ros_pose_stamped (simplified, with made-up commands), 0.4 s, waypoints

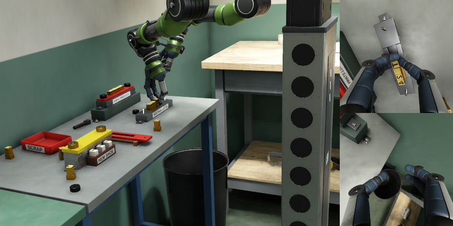R 543 -297 110, 56 -9 -82, 50 -75 43, 37, tips 0 -28 145, 12 27 147, -12 26 146. L 443 -53 55, 9 -18 -98, -91 39 -15, 3, tips 0 12 145, 12 -2 144, -12 -14 146. Base. Camera -350 1433 519, 43 -85 -30, -90 -43 -6
right_pose: {position: {x: 0.5427, y: -0.2971, z: 0.1103}, orientation: {x: 0.899, y: 0.320, z: 0.262, w: 0.143}}
right_gripper: {position: 0.0369}
right_thumb: {thumb_x: 0.0000, thumb_y: -0.0278, thumb_z: 0.1454}
right_index: {index_x: 0.0115, index_y: 0.0265, index_z: 0.1467}
right_middle: {middle_x: -0.0115, middle_y: 0.0260, middle_z: 0.1464}
left_pose: {position: {x: 0.4431, y: -0.0532, z: 0.0549}, orientation: {x: 0.543, y: -0.834, z: 0.101, w: 0.014}}
left_gripper: {position: 0.0033}
left_thumb: {thumb_x: 0.0000, thumb_y: 0.0119, thumb_z: 0.1454}
left_index: {index_x: 0.0115, index_y: -0.0025, index_z: 0.1438}
left_middle: {middle_x: -0.0115, middle_y: -0.0145, middle_z: 0.1464}
base: {forward: 0.0000, left: 0.0000, turn_left: 0.000}

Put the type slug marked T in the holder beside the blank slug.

right_pose: {position: {x: 0.5426, y: -0.2972, z: 0.1104}, orientation: {x: 0.899, y: 0.320, z: 0.263, w: 0.143}}
right_gripper: {position: 0.0370}
right_thumb: {thumb_x: 0.0000, thumb_y: -0.0283, thumb_z: 0.1455}
right_index: {index_x: 0.0115, index_y: 0.0266, index_z: 0.1467}
right_middle: {middle_x: -0.0115, middle_y: 0.0258, middle_z: 0.1464}
left_pose: {position: {x: 0.4458, y: -0.0509, z: 0.0475}, orientation: {x: 0.558, y: -0.824, z: 0.090, w: 0.043}}
left_gripper: {position: 0.0000}
left_thumb: {thumb_x: 0.0000, thumb_y: 0.0066, thumb_z: 0.1434}
left_index: {index_x: 0.0115, index_y: -0.0022, index_z: 0.1436}
left_middle: {middle_x: -0.0115, middle_y: -0.0049, middle_z: 0.1429}
base: {forward: -0.0001, left: 0.0001, turn_left: 0.000}
